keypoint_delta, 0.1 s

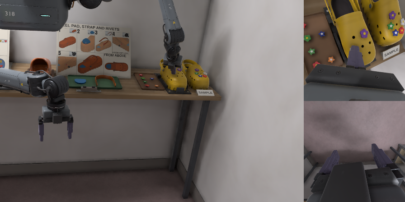R -284 674 1090, 0 100 0, -92 0 -38, 94. L 197 549 1705, 20 78 59, 96 -4 -27, 0. Base. Camera 657, 5 40 91, 99 -14 0

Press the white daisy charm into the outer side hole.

R500501500 L495519500494511488493511488 B500500500
